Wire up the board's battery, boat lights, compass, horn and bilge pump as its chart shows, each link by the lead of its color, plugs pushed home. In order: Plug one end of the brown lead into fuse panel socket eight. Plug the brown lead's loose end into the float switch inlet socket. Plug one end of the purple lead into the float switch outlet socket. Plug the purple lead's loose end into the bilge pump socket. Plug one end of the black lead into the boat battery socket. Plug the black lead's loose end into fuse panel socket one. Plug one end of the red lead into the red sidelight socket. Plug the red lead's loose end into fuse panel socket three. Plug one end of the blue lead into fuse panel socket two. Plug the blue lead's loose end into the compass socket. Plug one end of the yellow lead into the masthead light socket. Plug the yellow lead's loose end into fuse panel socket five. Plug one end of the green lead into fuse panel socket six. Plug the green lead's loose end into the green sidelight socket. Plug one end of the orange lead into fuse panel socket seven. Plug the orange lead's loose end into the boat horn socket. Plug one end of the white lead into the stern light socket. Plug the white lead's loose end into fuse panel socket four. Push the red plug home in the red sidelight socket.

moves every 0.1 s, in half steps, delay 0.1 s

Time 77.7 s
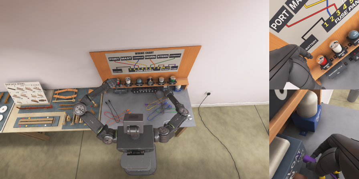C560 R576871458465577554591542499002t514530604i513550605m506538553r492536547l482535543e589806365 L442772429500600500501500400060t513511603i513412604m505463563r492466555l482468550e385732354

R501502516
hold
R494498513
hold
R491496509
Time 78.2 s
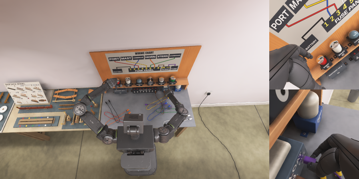C560 R577871459465577554591542499001t512530603i513550605m506538552r492536547l482535543e588806366 L442773429500600500501500400060t513511603i513412604m505463563r492466555l482468550e385732354

hold
hold
Rt507525488
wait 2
R498498503t504513495i503484494
R500500500t499500500i500499500
Rt500499500i500501500
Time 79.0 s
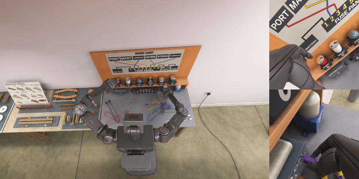C560 R577871459465577554591542499002t512530603i513551605m506538552r492536547l482535543e588806366 L442772429500600500501500400060t513511603i513412604m505463563r492466555l482468550e385732354

R501498498t501499500i500501500
R507488490t501498500i500501500
R512474476500498500500t501498500i500502500
R508458454501492498500t501494500i500505499m500499504r500500501l500500501
R496450436503482495500i500503500r500498505l500498504
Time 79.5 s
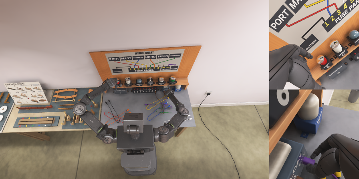C560 R578869458465576554591542500007t512527604i513554606m506538552r492536547l482535543e590805365 L442773429500600500501500400060t513511603i513412604m505463563r492466555l482468550e385732354

R465452429504462491500t501496501i500502500m500499507
R432460433505442486500m500499506r500499503l500499502e546470456
R406470436505426482500m500499504r500500502l500500501
R393476439508420481500m500500502r500500502l500500501
R389480439511418481500m500500502
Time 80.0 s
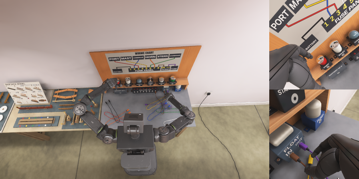C560 R568862445456578544589534529012t513522604i513557606m506536561r492534553l482533547e600800355 L442773429500600500501500400060t513511603i513412604m505463563r492466555l482468550e385732354

R388482440513416482500r500500502l501500501
R388488440516416484500l501500501
R388492440516416487500l500500501
R385496441518416488500r500500501l500500502e502498497
R385500441519416491500e498500503
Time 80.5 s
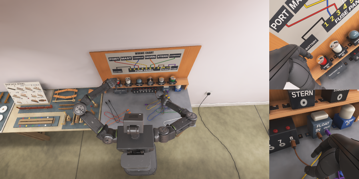C560 R546859434446581524563520575012t513522605i513557606m506536562r492534555l482533549e603799351 L442773429500600500501500400060t513511603i513412604m505463563r492466555l482468550e385732354

R385502441520416492500e494502508
R388506440521418495500e491506513
R394510445521422498500e487506518
R407514451517432500500
R429520462514448500500
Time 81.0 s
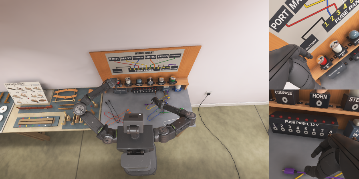C560 R524860423443582504515505599012t513522605i513557606m506536562r492534556l482533550e602799352 L442773429500600500501500400060t513511603i513412604m505463563r492466555l482468550e385732354

R451526473510464500500
R473524483
hold
R493506495502496501500
hold
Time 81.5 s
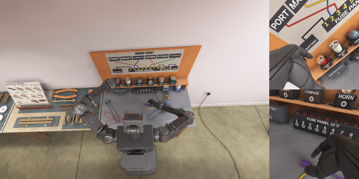C560 R516864419443582497495500600012t513522605i513557606m506536562r492534556l482533550e599801355 L442773429500600500501500400060t513511603i513412604m505463563r492466555l482468550e385732354

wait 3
R501498498
R499502502t500498500i500502500
R494510505
R488522514
R481534521m500501500
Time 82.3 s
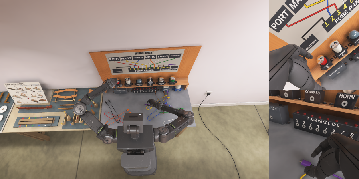C560 R516865419443582497495500600014t513521605i513558606m506536562r492534556l482533550e599802355 L442773429500600500501500400060t513511603i513412604m505463563r492466555l482468550e385732354

R479544522
R482554519500502500500
R489552512
R494542505
R497526500
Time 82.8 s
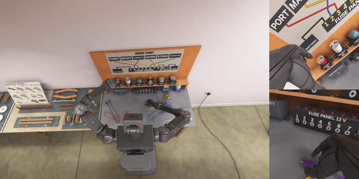C560 R513874423442582497495500600015t513520605i513559606m506537562r492534556l482533550e594808358 L442773429500600500501500400060t513511603i513412604m505463563r492466555l482468550e385732354

R498514499
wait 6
R498500499
Rt499500500
hold
hold
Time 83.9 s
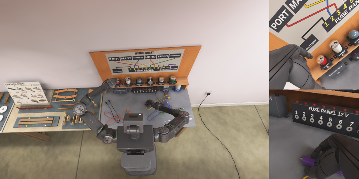C560 R513877423442582497495500600016t513520605i513559606m506537562r492534556l482533550e592810358 L442773429500600500501500400060t513511603i513412604m505463563r492466555l482468550e385732354

Rt500505500i500494500
hold
Rt500505500i500494500
Rt499505500i500493500
Rt499505500i500493500
Rt499505500i501493500
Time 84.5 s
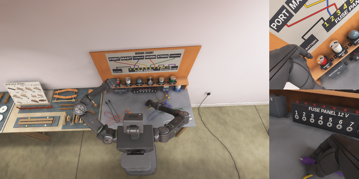C560 R512877424442582498495500600006t513526605i513551606m506537562r492534556l482533550e592810358 L442773429500600500501500400060t513511603i513412604m505463563r492466555l482468550e385732354

Rt500502499i501496499
R500502497t500506498i501492497m500500499r500500499l500500499
Rt500511496i502488495m500500497r500500497l500500498
Rt500513496i502486495l501500498
Ri502488495m500500497l501500498
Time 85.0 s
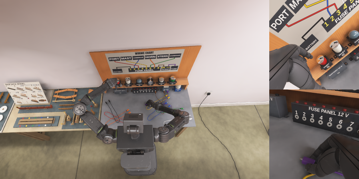C560 R512877423442582498496500600004t513527605i513548606m506537561r492534554l482533549e592810358 L442773429500600500501500400060t513511603i513412604m505463563r492466555l482468550e385732354

Rm500500497r500500498l501500498
Rr500500498
hold
Ri502488496m500500497r500500498l500500498
hold
hold
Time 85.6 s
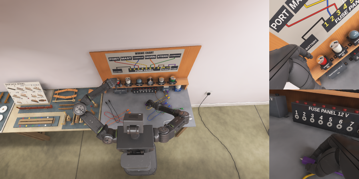C560 R512877423442582497496500600004t513527604i513549605m506537556r492534551l483533546e592810358 L442773429500600500501500400060t513511603i513412604m505463563r492466555l482468550e385732354

R506476499m500500498r500501498l500501498
R510448500
R520412502500504500500t501511497i502490497m500501498
R533390501500512500500t501507498i501493498r499501499l500501499e539432490
R561382507498528499500t501506498i501493498m500500501l500501500
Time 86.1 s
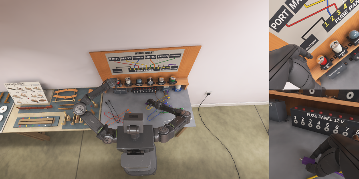C560 R514869424443582498497500600004t513527604i514549606m506538553r492534548l482534543e594807358 L442773429500600500501500400060t513511603i513412604m505463563r492466555l482468550e385732354

R591386513497544500500t501507498i501492497r499501500
R615396518496556499500t501509498i501491497r500501500
R630404521496564499500t501510497i501490496
R640416520496568499500t502512496i502489496m500500499r500501499
R646430522496572499500t502513496i502488496
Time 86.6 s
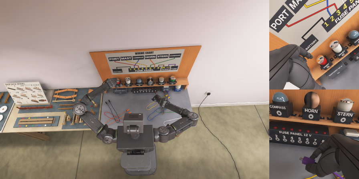C560 R534848427445582514528502596004t513527604i513549606m506537554r492536548l482535543e604795350 L442773429500600500501500400060t513511603i513412604m505463563r492466555l482468550e385732354

R652446524497576500500l500500499
R655462526497578500500
R657488528497580500500i502487495e512480479
R657512528496580502500
R655536526496578502500
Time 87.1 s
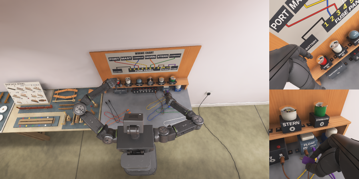C560 R564840433458583537571505570003t514527604i513549606m506537553r491536547l482535543e610789340 L442773429500600500501500400060t513511603i513412604m505463563r492466555l482468550e385732354

R651552526496578502500
R645568524497574500500
R639582525497572500500
R630594528497568500500
R619600533497562500500
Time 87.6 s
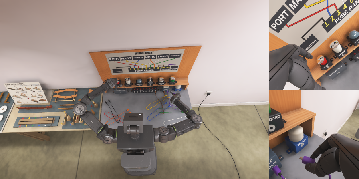C560 R593852439478583551596509527003t514527604i513549606m506537553r491536547l482535543e609791342 L442773429500600500501500400060t513511603i513412604m505463563r492466555l482468550e385732354

R589598548498548499500
R555588561e437554578
R525566565501516498500e437544575
R510542559501508498500
R502522538
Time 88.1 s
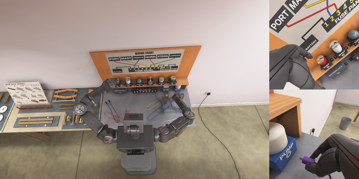C560 R608870450491584554600509502003t514527604i513549606m506537553r491536547l482535543e599801355 L442773429500600500501500400060t513511603i513412604m505463563r492466555l482468550e385732354

hold
hold
Rt499508498i501491497
Rt499505498i501494498l500500501
Rm500500501r500499501
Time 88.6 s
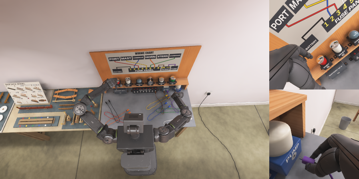C560 R608872453492584554600509501004t514527605i513549606m506537553r491536547l482535543e595803360 L442773429500600500501500400060t513511603i513412604m505463563r492466555l482468550e385732354

R497498500t500506498m499500502r500499502l501499502
R499498509
R498498516
R499498519
R498498516
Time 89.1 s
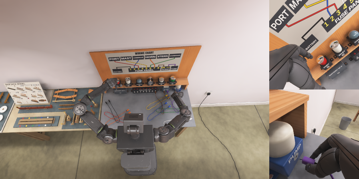C560 R608872455492584554600509501004t513526604i513549606m505537555r492535549l482534545e594804361 L442773429500600500501500400060t513511603i513412604m505463563r492466555l482468550e385732354

R498498513
R499498512
hold
hold
R498498503t501508499i501493498
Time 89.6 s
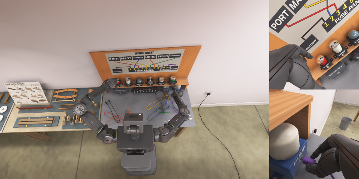C560 R608872458492584554600509501004t512526604i513549606m505537555r492535549l482534545e591804363 L442772429500600500501500400060t513511603i513412604m505463563r492466555l482468550e385732354

Rt502509498i501492497
Rt502510498i501490497m500500499r500500499l500501499
Rt503511497i502489496r500501498
Rt503515495i503485494
R494498501t505523490i505476488
R490498503t505529486i506471484
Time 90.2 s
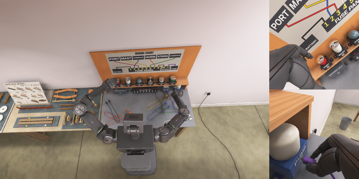C560 R608872458492584554600509501003t512528604i513549606m505538554r492536548l482535544e591805364 L442773429500600500501500400060t513511603i513412604m505463563r492466555l482468550e385732354

R487498508t505529486i506471484m500500499
R485498511
R486498512l500500499
R491498513m500500499
R495498514
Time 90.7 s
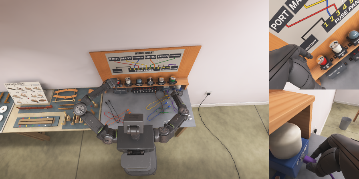C560 R607872458492584554600509500002t513529604i513549606m505538554r492536547l482535543e590805365 L442772429500600500501500400060t513511603i513412604m505463563r492466555l482468550e385732354

R500498514
R500498514
R497498515
R491498513
hold
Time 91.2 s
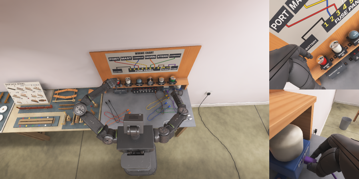C560 R608872460492584554600509500002t511529604i513549606m505538553r492536547l482535543e588805366 L442772429500600500501500400060t513511603i513412604m505463563r492466555l482468550e385732354

R490498507
hold
Rt507527486
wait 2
R495500504t504514495i503483494 L490524493501496491500
R499500502t500499500i500499500 L482550485504492483500
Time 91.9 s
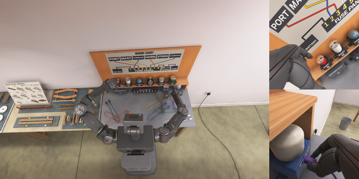C560 R608872460493584554600509500001t512530603i513550606m505538553r492536547l482535543e588805366 L442772429500600500501500400060t513511603i513412604m505463563r492466555l482468550e385732354

Ri500501500 L470584476505484472500
R498498499t500499500i500501500 L463608469508480464500e428568466
R498486489t500498500i500501499 L457628460508476457500e414600462
R500470476t500497500i500501499 L456642452509474453500e411620452
R492452455501496498500t501494501i500505499m500499504r500500501l500499503 L454648448509474450500e412640440
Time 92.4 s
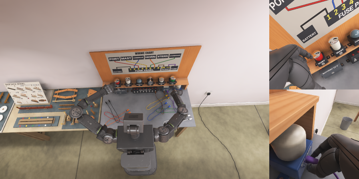C560 R607872461492584554600509501005t511528604i513553606m505538553r492536547l482535543e589805366 L437788425517598505512503401060t513511603i513412604m505463563r492466555l482468550e374743350

R479442436501492498500r500497503 L453652445510474448500e424644427
R446444430501480498500i500503500m500498504r500498505l501499505 L452648439507478451500e436636411
R414448432502470497500m500500505r500499503 L450642428508482457500e449622395
R384458435503462495500i500499500r500500502l500500501 L447626409506494467500e461604372
R370468438503458495500m500501504r500500502l500500501 L442608391503506478500e472586348
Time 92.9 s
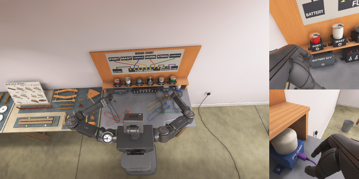C560 R601862450489583554599507509012t512522605i513558605m505536558r492534552l482533547e600799355 L429817415547587515528501404060t513511603i513412604m505463563r492466555l482468550e359770335

R363478437503456495500m500500502l500500501 L441590375501518488500e488564337
R365486439503456495500m500500502r500500502 L443576366501524496500e505546330
R374496443503458495500r500500502l500500501 L443570362500526500500
R388502450505462496500l500500501 L443566362500524500500
R408506460504468498500 L443566362
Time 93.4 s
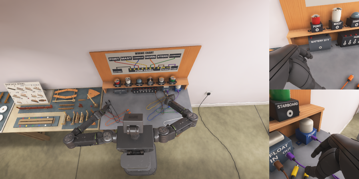C560 R575857439478583552593502536012t512522605i513557605m505536562r492534554l482533549e604797349 L418836392556582511519500402060t513511603i513412604m505463563r492466555l482468550e357783303

R431506469503476500500r500500501 L443564362e539440386
R458504480 L442562364499502502500e540434401
L439562364498496503500e557466388
R492500494l501499501e501500498 L437562365498492503500e586516360
R498500496500498500500e500494503 L435562366499492502500e607548352
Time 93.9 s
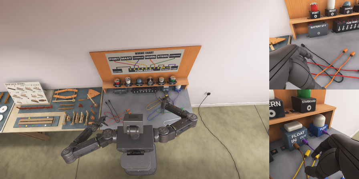C560 R562858433471582550587500550012t512522605i513557605m505536562r492534556l482533549e604799348 L407849365557582507513500401060t513511603i513412604m505463563r492466555l482468550e364774279

L436554379501494498500e604550377
L435546398502496497500e582534416
R500498500 L437534426e548518456
L443522450e524508480
L459512471e506500495
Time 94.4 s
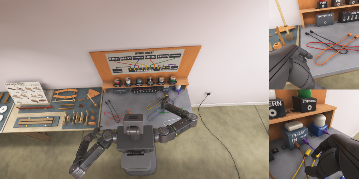C560 R562858433471582550586500551012t512522605i513557605m505536562r492534556l482532550e604798349 L393859343556582511518500402060t513511603i513412604m505463563r492466555l482468550e382782256

Le500498500
hold
hold
hold
hold
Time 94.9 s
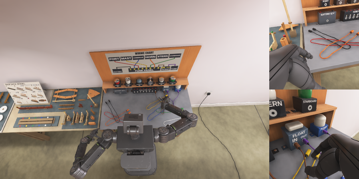C560 R562858433471582549586500551012t512522605i513557605m505536562r492534556l482532550e604798349 L388861339556582510518500402060t513511603i513412604m505463563r492466555l482468550e383782255

B500501500
L501500498 B500505500
B500512500
B500519500
B500526500
B500532500
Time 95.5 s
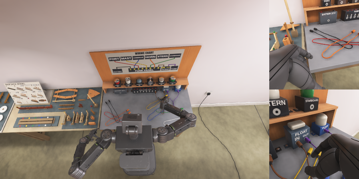C560 R558859433471582549586501551012t512522605i513557605m505536562r492534556l482532550e599798349 L384861339556582510518500402060t513511603i513412604m505463563r492466555l482468550e378782255

B500538500
B500544501
B500550501
B500554501
B500558500
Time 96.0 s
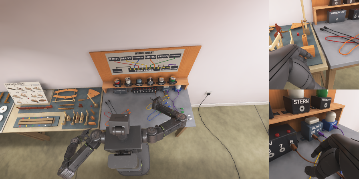C560 R536859433470582549586500551012t512522605i513557605m505536562r492534556l482532550e578798349 L363861339556582510518500402060t513511603i513412604m505463563r492466555l482468550e357782255

B500563500
L498500499 B500566500
B499569501
B499571501
B500572501
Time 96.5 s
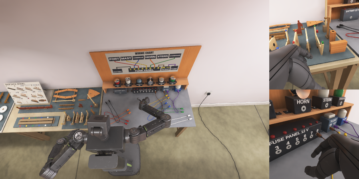C560 R503858432471582549586500551012t512522605i513557605m505536562r492534556l482532550e545798348 L329861338556582511518500402060t513511603i513412604m505463563r492466555l482468550e324782254

B500573501
B500573501
B500573500
B500571500
B500570500
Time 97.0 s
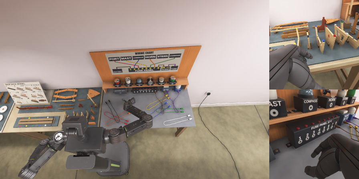C560 R463858432471582549586500551012t512522605i513557605m505536562r492534556l482532550e506798348 L290861337556582511519500402060t513511603i513412604m505463563r492466555l482468550e286782253

B500567501
B500564501
B500560501
B500557500
B500552500
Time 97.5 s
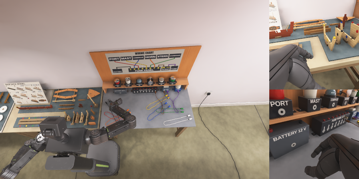C560 R428858431471582549586500551012t512522605i513557605m505536562r492534556l482532550e471798348 L255861336556582511519500402060t513511603i513412604m505463563r492466555l482468550e251782252

B500547500
B499541501
B499535501
B500528500
B500522500
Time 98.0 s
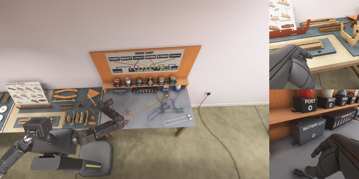C560 R404858431471582549586500551012t512522605i513557605m505536562r492534556l482532550e448798347 L231861335556582511519500402060t513511603i513412604m505463563r492466555l482468550e227782251

B500516500
B500509500
hold
hold
hold
